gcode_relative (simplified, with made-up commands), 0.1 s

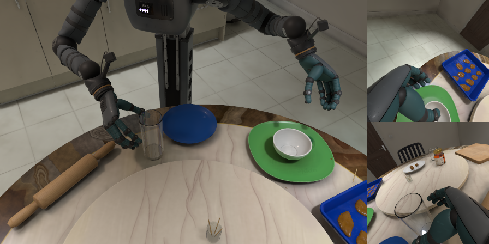R 449 67 106, -9 82 -56, 99 11 0, 90, tips 15 -6 124, 21 99 126, 4 100 125, -12 100 122, -28 100 104. L 275 534 163, 79 3 -61, 27 -91 31, 60, tips 15 -9 124, 21 -84 126, 4 -84 125, -13 -84 122, -28 -87 109. Camera 1016 344 745, -68 -19 -71, -27 96 0

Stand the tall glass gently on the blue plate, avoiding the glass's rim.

T1 G91 G1 X-0.3 Y7.5 Z-4.1 A0.1 B-0.4 C0.1 S80.8
T1 M100 (thumb) 0.0 1.2 0.1
T1 M100 (middle) 0.0 -1.3 0.0
T1 M100 (ring) 0.0 -1.3 0.0
T2 G91 G1 X0.0 Y0.0 Z0.0 A0.0 B0.0 C0.0 S60.3
